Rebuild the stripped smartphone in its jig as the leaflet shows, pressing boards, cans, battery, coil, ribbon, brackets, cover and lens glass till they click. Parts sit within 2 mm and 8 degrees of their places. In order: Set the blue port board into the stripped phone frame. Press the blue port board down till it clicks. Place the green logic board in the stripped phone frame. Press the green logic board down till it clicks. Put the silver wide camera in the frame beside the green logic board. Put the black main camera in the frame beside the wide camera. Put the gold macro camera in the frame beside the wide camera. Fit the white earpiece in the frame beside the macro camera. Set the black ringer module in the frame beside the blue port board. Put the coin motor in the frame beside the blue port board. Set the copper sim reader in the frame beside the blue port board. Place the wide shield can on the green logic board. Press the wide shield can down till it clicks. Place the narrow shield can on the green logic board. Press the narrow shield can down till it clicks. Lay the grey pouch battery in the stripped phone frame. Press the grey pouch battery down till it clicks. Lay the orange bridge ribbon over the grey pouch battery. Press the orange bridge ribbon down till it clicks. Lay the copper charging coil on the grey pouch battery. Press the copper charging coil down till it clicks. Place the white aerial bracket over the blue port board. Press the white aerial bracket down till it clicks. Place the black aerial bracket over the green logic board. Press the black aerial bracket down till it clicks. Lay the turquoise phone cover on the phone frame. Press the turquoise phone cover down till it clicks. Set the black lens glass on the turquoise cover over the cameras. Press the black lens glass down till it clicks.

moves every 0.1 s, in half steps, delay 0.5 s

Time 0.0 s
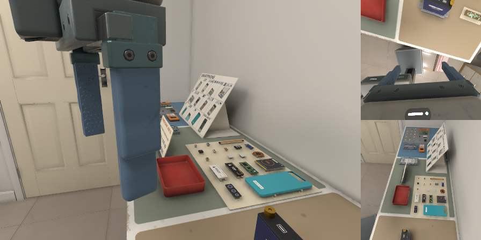C517 R484521286499600500558501418110e405425289

hold
R500496500
R500484500e500484500
R500466500e500466500
R500452500e500456500
R500448500e496456499
R500450500e498458499
R500456500e500458500
R500460500e500458500
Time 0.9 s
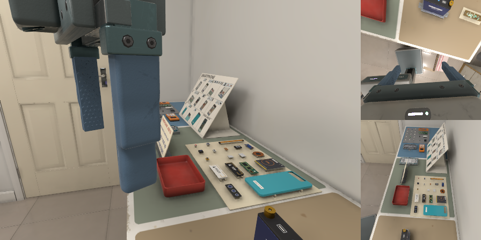C517 R484519286499600500558501418110e405424289

R500460500e502458501
R500458500e500458500
R500460500e502458501
R500470500e506458500
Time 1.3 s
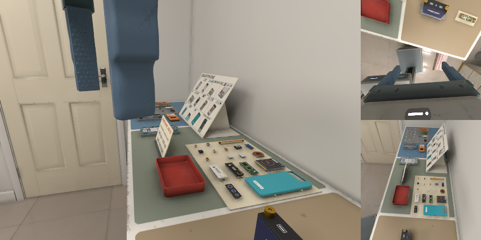C517 R484507286499600500558501418110e404413289

R500486500e506474500
hold
hold
hold
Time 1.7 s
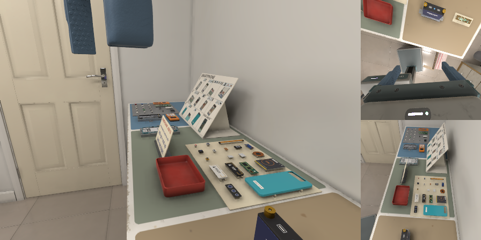C517 R484500286499600500558501418110e404406289

hold
hold
B507500498
B519500494
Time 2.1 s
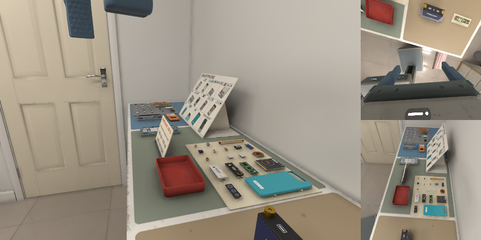C517 R484497286499600500558501418110e405401289

B534500489
B547499485
B556499482
B561499482
B561499483
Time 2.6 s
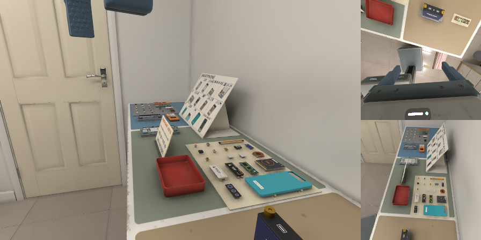C517 R485497286499600501557501418110e408401290

B558499483
B551499484
B540499488
B527500492
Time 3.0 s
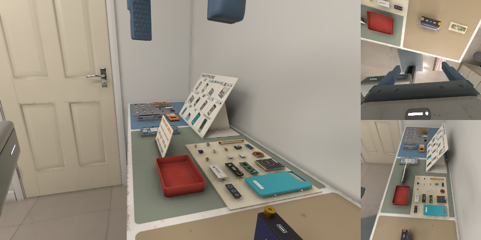C517 R502497293499600501554501416110e427401302

B512500498
hold
hold
hold
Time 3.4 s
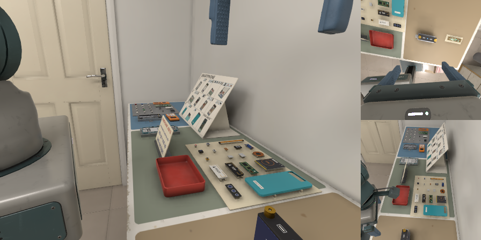C517 R523497301499600500549501413110e446401312

hold
hold
hold
hold
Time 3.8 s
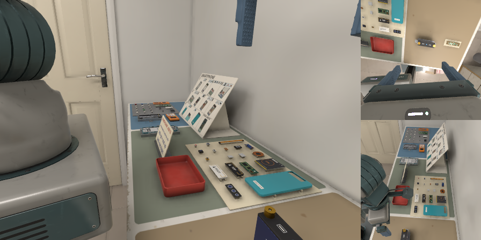C517 R526497302499600500549501413110e448401313

hold
R506492524500502500500
R511484553500504500500
R519482582500506500500
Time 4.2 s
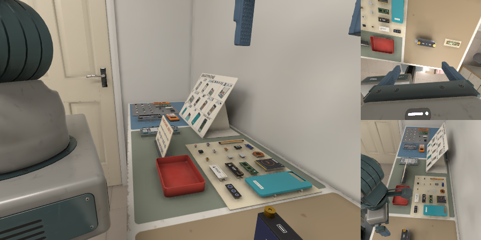C517 R526497302499600501549501413110e448401313

R523486599500508500500
R525488608500510500500
R524490610501510498500
R524492610501508498500
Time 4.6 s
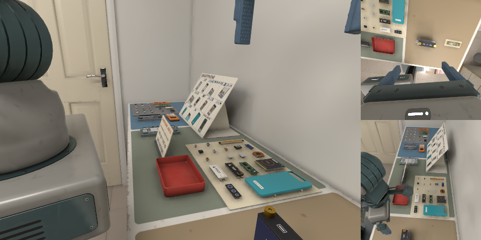C517 R527496305499600501548501412110e448401313

R524498610501508498500
R525504608500510500500
R525510608502510501500
R525516608502508501500
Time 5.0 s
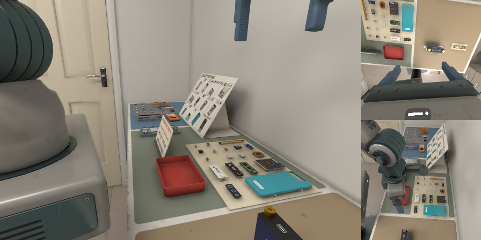C517 R532493326499600500542500409110e451401315

R525522608502508499500
R523526608501510498500
R523530606501510498500
R523540599502510501500
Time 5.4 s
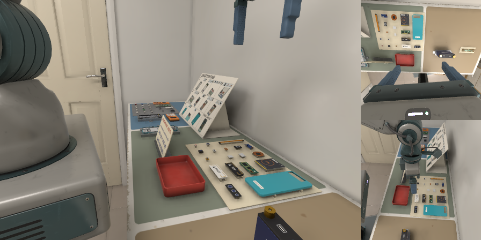C517 R538493351499600499535500406110e462403320

R521554591502510501500
R516572573
R511582553
R507574527
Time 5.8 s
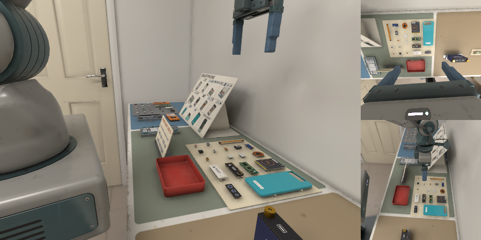C517 R543498374500600499529499404110e474408329

R504556509
R500534500
R500520500
hold
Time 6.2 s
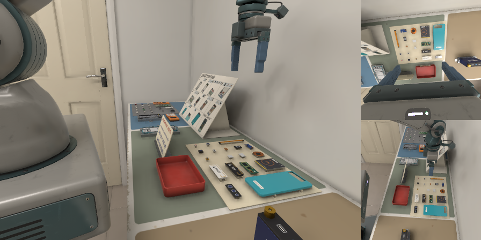C517 R546512390499600499525500403110e486417339

hold
hold
hold
hold
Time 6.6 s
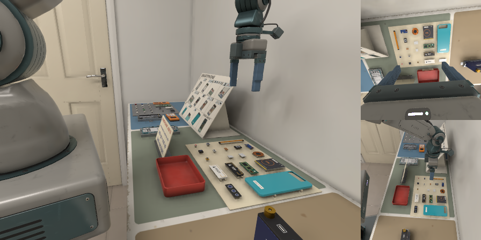C517 R547521391500600500525500403110e489419341

hold
hold
hold
hold
R507484512
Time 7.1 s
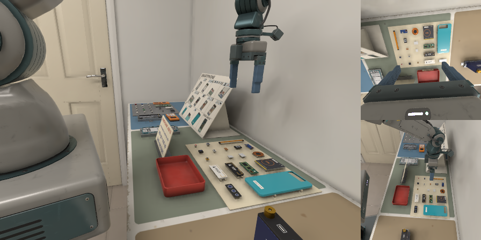C517 R547521391500600500525500403110e489419341

R519472528500502500460
R538482552500500500460
R554506568500500500460
R558536576
R555558573500500500500
R549572565500498500460
R545580556500498500478
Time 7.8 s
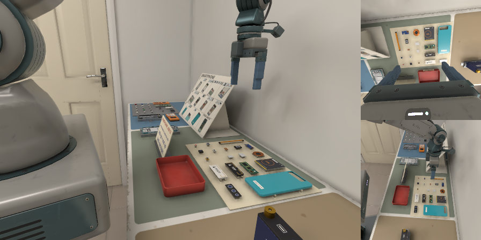C517 R549518394500600500524500403110e490420342

R536590545e542588536
R527598532
R516604517
R506606508
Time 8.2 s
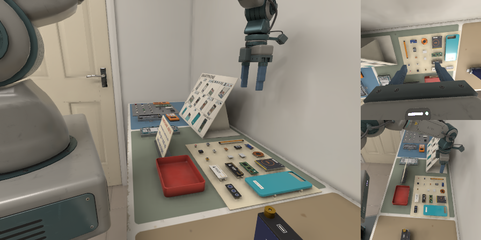C517 R560524409499600499524500403070e500434353

R501604502
R500598500
R500578500
R498554499
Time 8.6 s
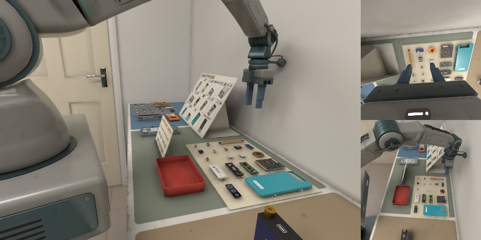C517 R568545419499600499525499403048e510457363

R500532500
R501518498
hold
hold
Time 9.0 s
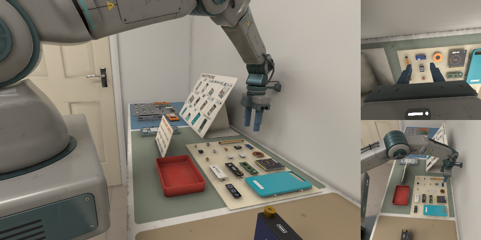C517 R568567419499600499525500403048e513468366

R500500500
hold
hold
hold
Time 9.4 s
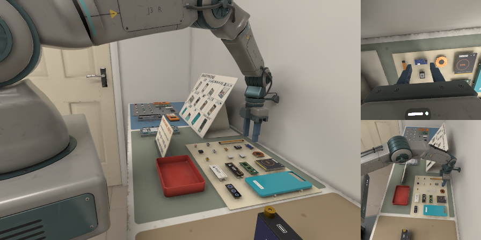C517 R568573419499600499525500403048e514471367

R500498500
hold
hold
hold
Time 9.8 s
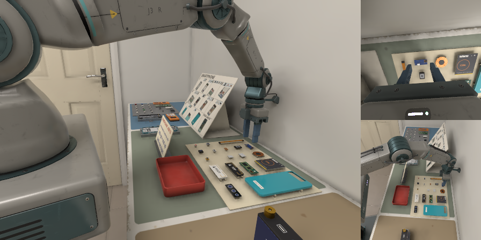C517 R568573419499600499525500403048e514471367

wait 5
R502520501
R504536501
R504538501
R502524501
R500514500
R499508498
hold
R500500500
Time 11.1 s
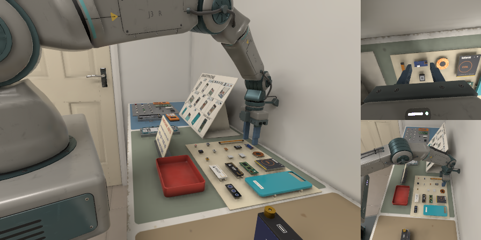C517 R569578419499600499525500403048e514476368

R500500500
R500500500500500500490
hold
hold
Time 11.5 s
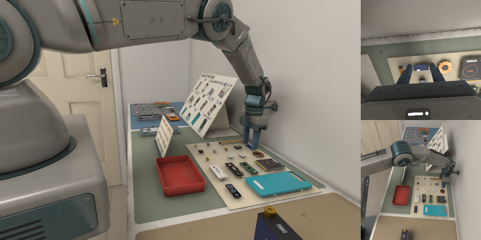C517 R569581419499600499525500403048e515477368

hold
hold
hold
R496472501
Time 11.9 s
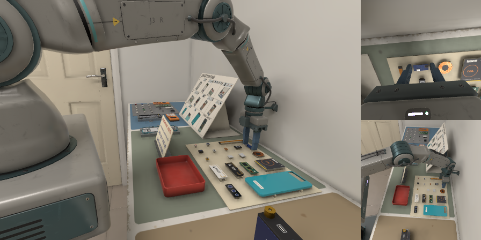C517 R569581419499600499525500403039e515477368

R489446503
R462434510
R431442517
R409452523
R400464525
R398470526
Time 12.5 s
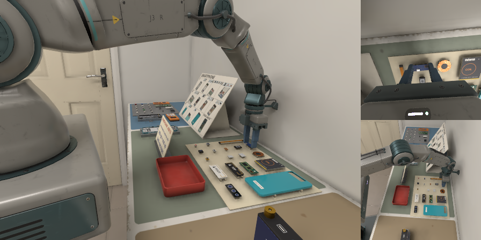C517 R569577420499600500525500403040e514475368

R398472526
R396472526
R396472524
R398470524502500501500e450454507
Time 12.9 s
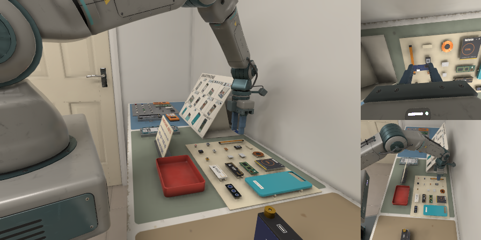C517 R551565424500600500525500403040e505456369

R398470524e451458505
R398472524500500500500e448462509
R395472528
R397476530
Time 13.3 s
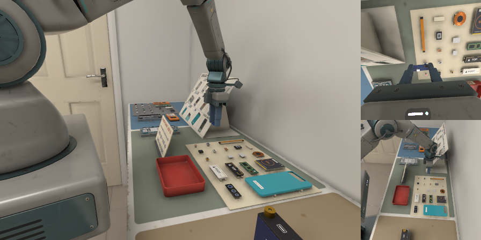C517 R532560429500600499525500403040e497447372

R396480532
R397488534
R400494541
R403502546
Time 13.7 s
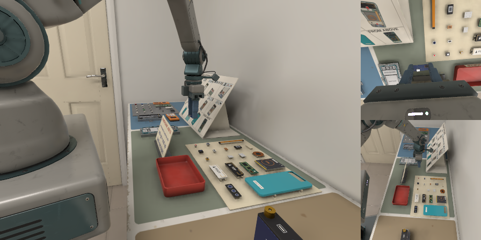C517 R511554434500600500525500403040e485437373

R403510551
R407522554
R414534551
R431554541
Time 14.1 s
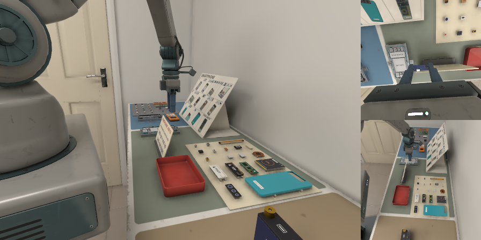C517 R489550441500600500525500403040e473433377

R448570530
R472568517
R488552507502500501500
R500532500
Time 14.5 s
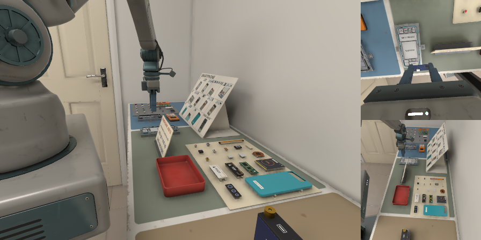C517 R469553452500600499525499403040e463436385

R501518498
R500508500
hold
hold
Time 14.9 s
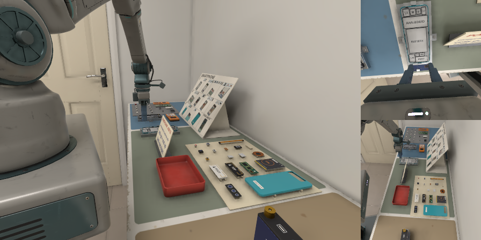C517 R460567457500600499525499403040e457446394

hold
hold
hold
hold
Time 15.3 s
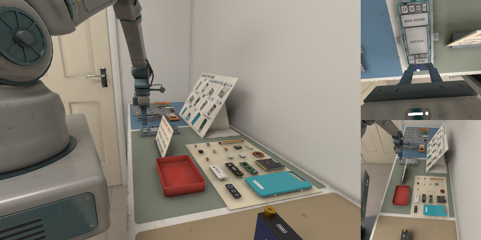C517 R460570457500600500525500403040e457449396

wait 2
R505520497
R507536496500498500500
R507538498
R502524499
R501514498
R500508500
R500506500
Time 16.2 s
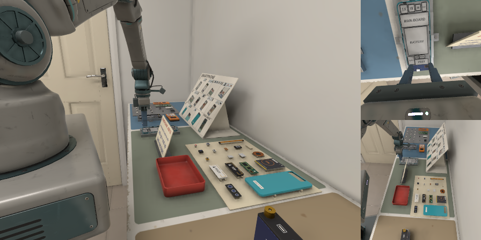C517 R460574457500600500525500403040e458451397

R500504500
hold
R500502500
hold
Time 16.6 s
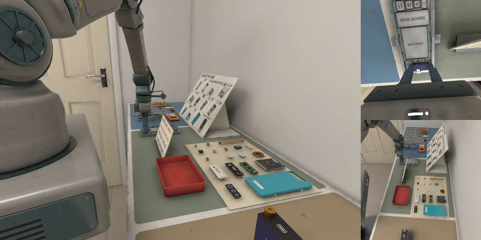C517 R461578457500600500526500403040e458454398

R500502500
hold
hold
hold
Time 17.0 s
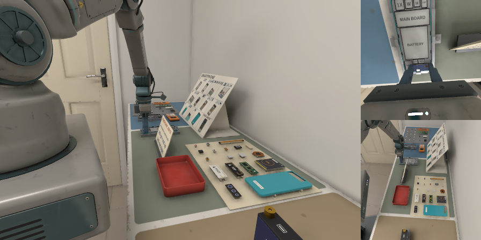C517 R461578457500600500526500403040e458454398

hold
R500502500500500500504
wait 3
R501500498
R501494498
R500490500
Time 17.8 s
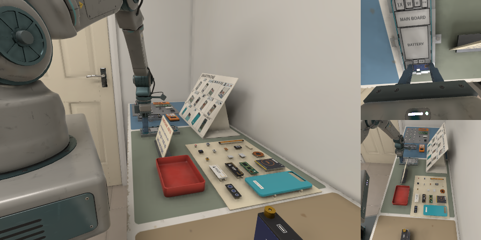C517 R461579457500600500526499403043e458455398

R500488500
R500492500
hold
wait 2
R498500499500500500460
